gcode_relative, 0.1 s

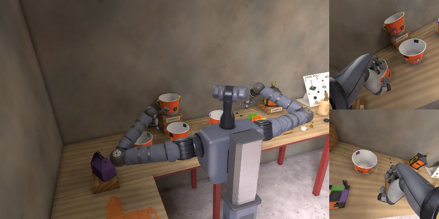R 488 -393 294, 7 20 -98, 93 -36 0, 15, tips 17 26 106, 17 68 108, 6 43 74, -10 41 66, -21 39 60. L 462 272 289, 10 -20 -97, -99 0 -10, 15, tips 17 -26 107, 17 -68 108, 6 -44 74, -10 -40 66, -21 -39 59. Base. Camera -862 547 1063, 87 -22 -43, -28 -96 -7

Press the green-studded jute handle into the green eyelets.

T1 G91 G1 X0.0 Y0.0 Z0.0 A0.0 B0.0 C0.0 S15.4
T2 G91 G1 X0.0 Y0.0 Z0.0 A0.0 B0.0 C0.0 S15.5
M100 (base) 0.2 0.0 3.4
